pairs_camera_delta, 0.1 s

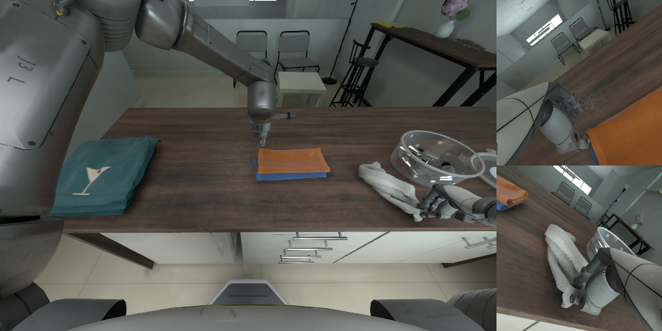R 558 139 531, 2 60 80, 24 -78 58, 2, tips 16 33 133, 25 50 134, 7 51 135, -11 51 132. L 56 -105 658, 4 68 73, 3 73 -68, 42, tips 14 -22 134, 25 -80 135, 7 -80 135, -11 -80 131. Base. Head 0 49. Camera 1380, 0 -66 -75

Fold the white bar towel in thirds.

R: position x=-3 y=-13 z=-12 rotation rx=+0.1 ry=+0.0 rz=+0.0 grip=-2 thumb thumb_x=+5 thumb_y=+42 thumb_z=-19 index index_x=-8 index_y=-21 index_z=-11 middle middle_x=-1 middle_y=-11 middle_z=-7 ring ring_x=+0 ring_y=+0 ring_z=+0 | L: position x=+0 y=+0 z=+0 rotation rx=+0.1 ry=+0.0 rz=+0.0 grip=-1 thumb thumb_x=+0 thumb_y=+1 thumb_z=+0 index index_x=-1 index_y=+0 index_z=+0 middle middle_x=+0 middle_y=-1 middle_z=+0 ring ring_x=+0 ring_y=+0 ring_z=+0 | base forward=+0 left=+0 turn_left=+0.0 | head pan=+0.1 tilt=+0.0
